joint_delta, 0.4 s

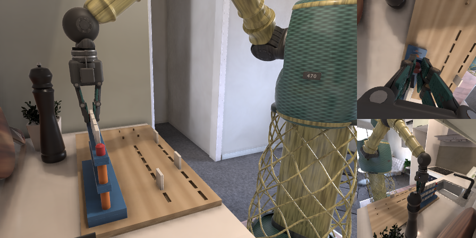R joints 130 5 -16 78 11 -53 98, 869 -417 190, 0 0 -100, -88 48 0, 13. Torso joints 730. Base. Camera 1230 186 381, -74 -60 -30, -63 78 0

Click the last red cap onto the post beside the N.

R494501501499501505499487 B500500500
